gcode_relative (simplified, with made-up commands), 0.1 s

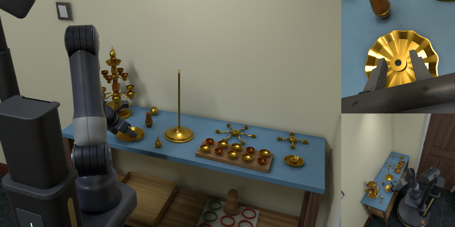R 431 62 19, 60 -28 -75, -42 -91 0, 42. Base. Camera -704 -574 774, 83 33 -46, 36 -93 -1

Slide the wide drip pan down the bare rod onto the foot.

G91 G1 X0.0 Y0.0 Z0.0 A0.0 B0.0 C0.0 S1.6
